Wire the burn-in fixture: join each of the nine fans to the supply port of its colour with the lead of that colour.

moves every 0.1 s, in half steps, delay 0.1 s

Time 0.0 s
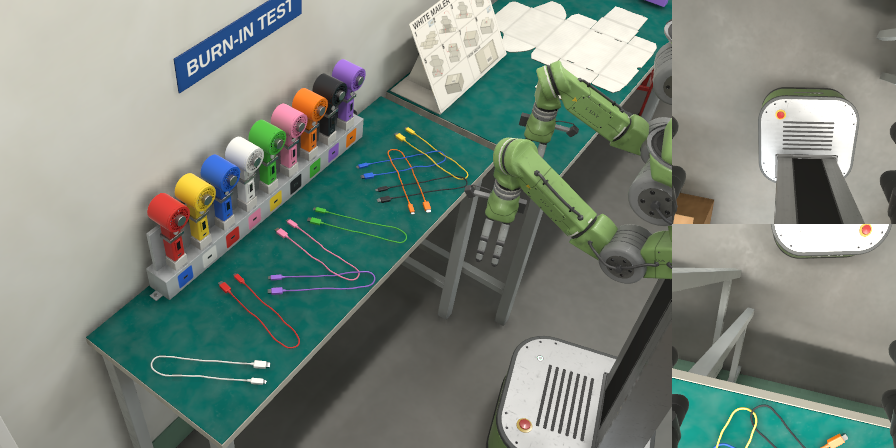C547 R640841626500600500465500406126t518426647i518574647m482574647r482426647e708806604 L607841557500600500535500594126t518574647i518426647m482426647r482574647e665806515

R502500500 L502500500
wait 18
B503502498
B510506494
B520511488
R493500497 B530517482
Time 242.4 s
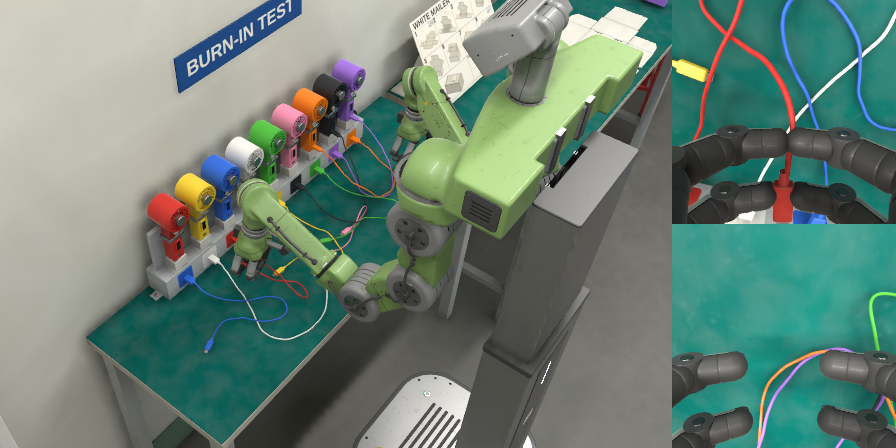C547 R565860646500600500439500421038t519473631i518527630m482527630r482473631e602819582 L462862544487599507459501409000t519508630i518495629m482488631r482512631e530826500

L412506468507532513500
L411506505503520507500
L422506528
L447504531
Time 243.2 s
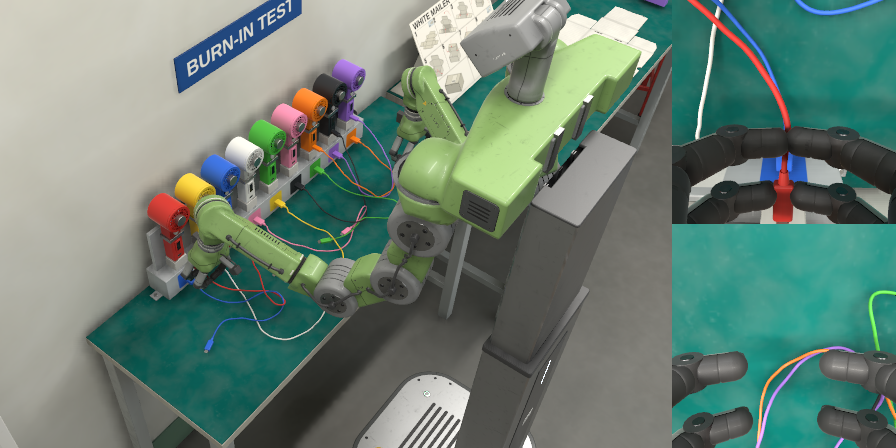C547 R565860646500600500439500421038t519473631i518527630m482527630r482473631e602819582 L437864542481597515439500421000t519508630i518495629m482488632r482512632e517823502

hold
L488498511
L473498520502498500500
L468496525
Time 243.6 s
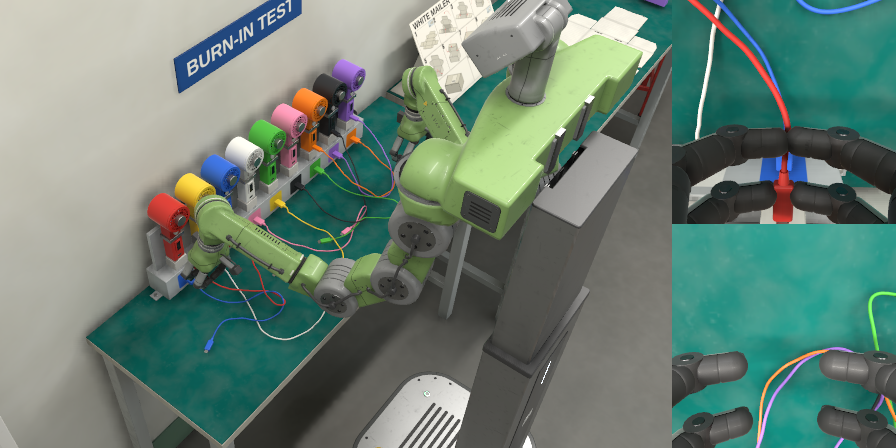C547 R565860646500600500439500421038t519473631i518527630m482527630r482473631e602819582 L435863543481597515439500421000t519508630i518495629m482488632r482512632e514821503

L472498522
L481498516
L488498511
L493498505
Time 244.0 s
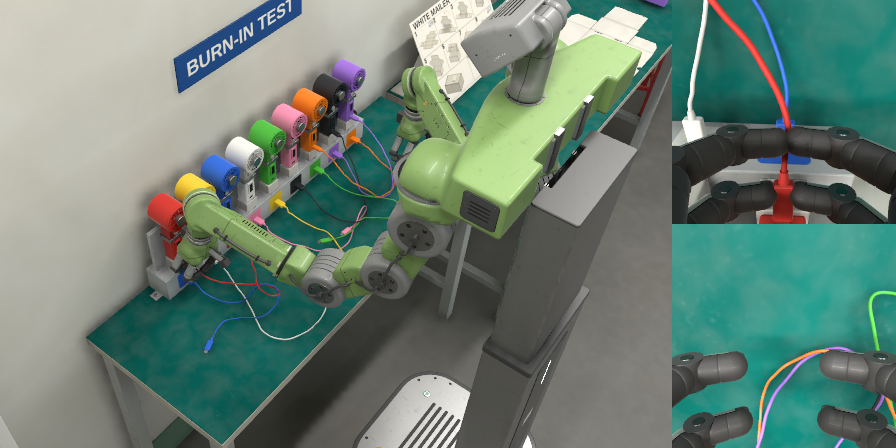C547 R565860646500600500439500421038t519473631i518527630m482527630r482473631e602819582 L429863547481597516439501420000t519508630i518495629m482488632r482512632e509818506

L494496503
L496494503
L496490503
L494488503
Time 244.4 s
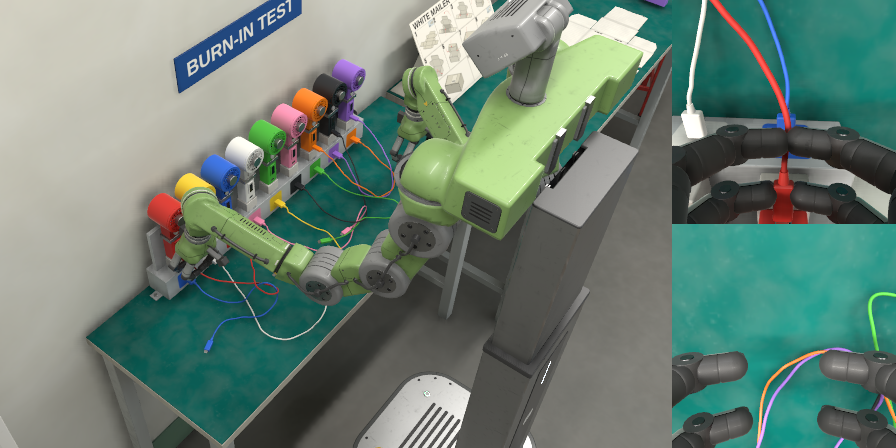C547 R565860646500600500439500421038t519473631i518527630m482527630r482473631e602819582 L429863548481597516439501420000t519508630i518495629m482488632r482512632e509818506

L494486503
R502500500 L493484505
L489484506
L487490509
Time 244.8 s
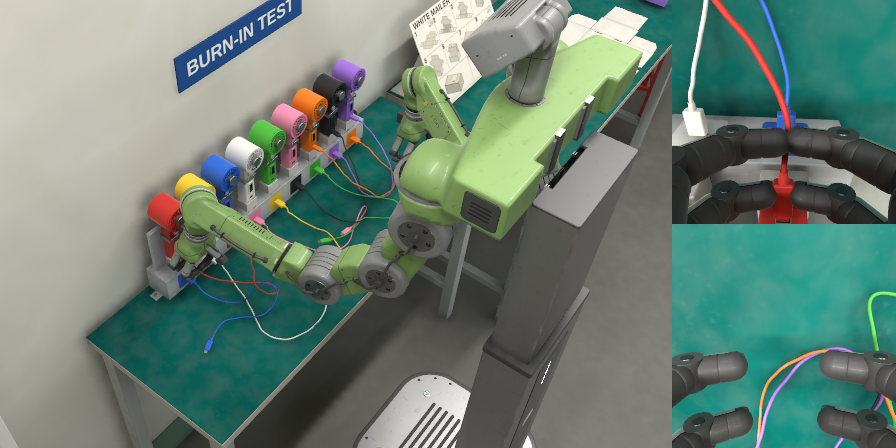C547 R565860646500600500439500421038t519473631i518527630m482527630r482473631e602819582 L428862548482597515440501420000t519508630i518495629m482488632r482512632e508818507

L486494511
L486496511
L484496511
L486498511
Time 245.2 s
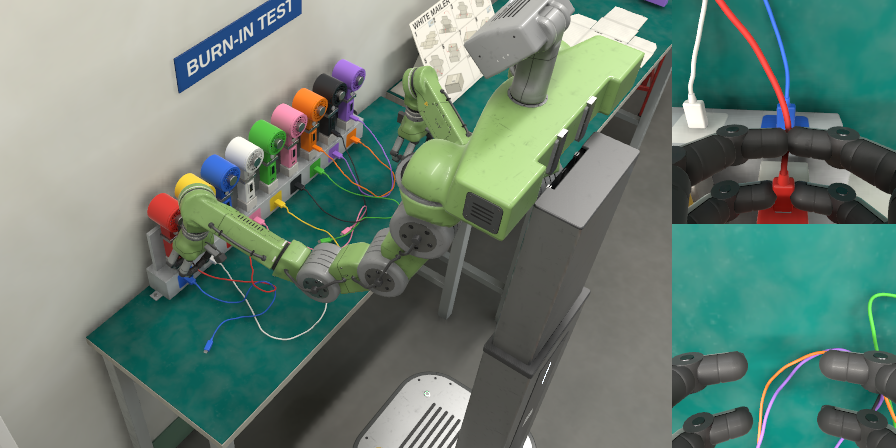C547 R565860646500600500439500421038t519473631i518527630m482527630r482473631e602819582 L427861549481597516440501420000t519508630i518495629m482488632r482512632e507817507

L486496511
L482496514
L479496516
hold
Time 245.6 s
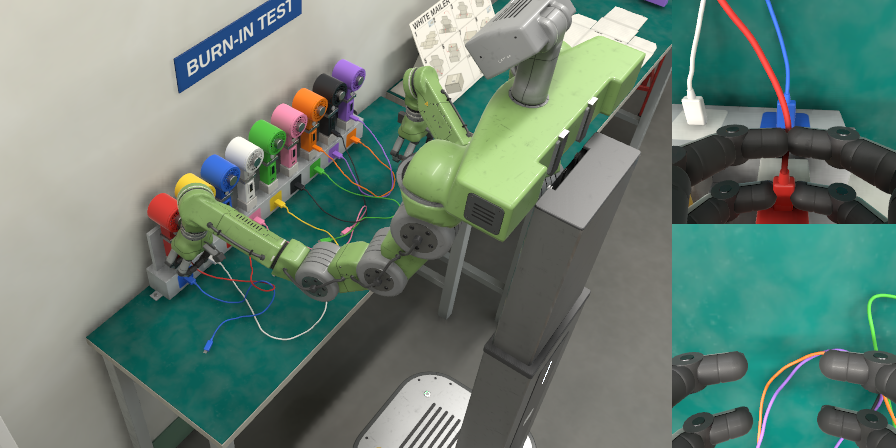C547 R565859646500600500439500421038t519473631i518527630m482527630r482473631e602819582 L426862549481597516440502420000t519508630i518495629m482488632r482512632e506816508

hold
hold
L487494509t499482484i500526476m500533472r500467472
L493494505t499495493i500509490m500516487r500483487
L496492503t500512500i500487499m500494497r500506497
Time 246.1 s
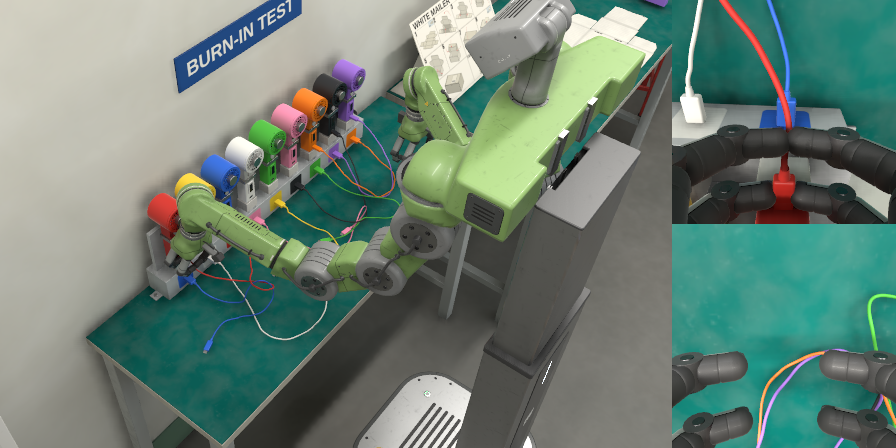C547 R565859646500600500439500421038t519473631i518527630m482527630r482473631e602819582 L426862550481597516440501420000t518508630i518496629m482489632r482512632e506816508

L500492500t500519501i500478502m500485499r500515499
L500490500t500519502i500474503m500482500r500517500
L504490499t500510501i500483502m500486501
L504488499i500494500m500495500r500505500
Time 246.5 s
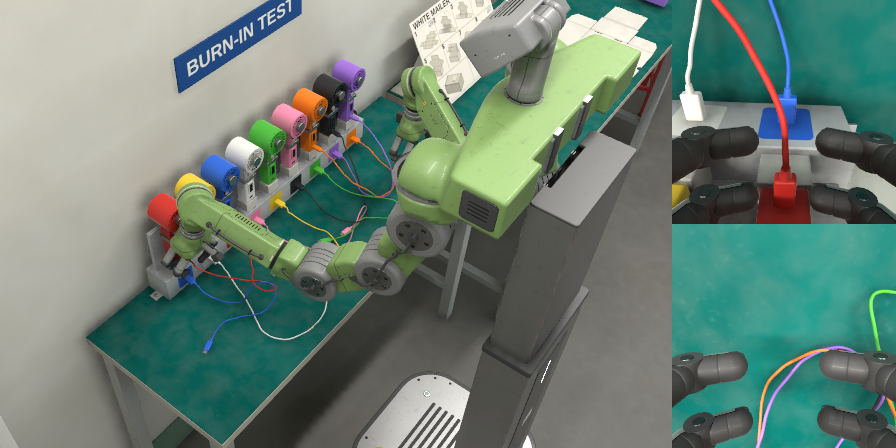C547 R564860647500600500439500421038t519473631i518527630m482527630r482473631e602819582 L426862550481597516439501420036t518526631i518475630m482475630r482525630e507817508

L502486498r500500501
L504480497i500502500r500499500
L509474492r500499500
L525464483
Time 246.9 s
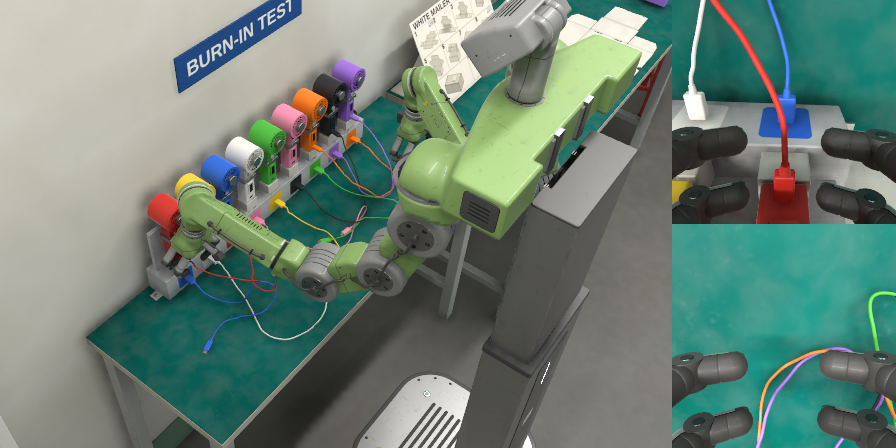C547 R565860646500600500439500421038t519473631i518527630m482527630r482473631e602819582 L426860549480597517439501420039t518528631i518472630m482472630r482528631e507817507

L545460469
L570464450497490496500
L590474440495476495500
L600494460494458491500
